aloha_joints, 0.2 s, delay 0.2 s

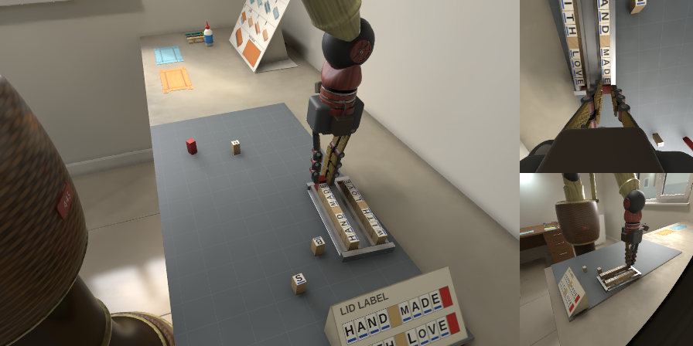R joints -7 49 34 64 1 35 95, 672 81 69, -4 0 -100, -100 -2 4, 17. Torso joints 413. Camera 443 -407 522, 14 75 -65, 98 -20 -2
[-0.121, 0.860, 0.593, 1.121, 0.014, 0.603, 1.659, 0.13, 0.413]

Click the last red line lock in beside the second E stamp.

[-0.122, 0.883, 0.593, 1.105, 0.007, 0.593, 1.667, 0.06, 0.413]
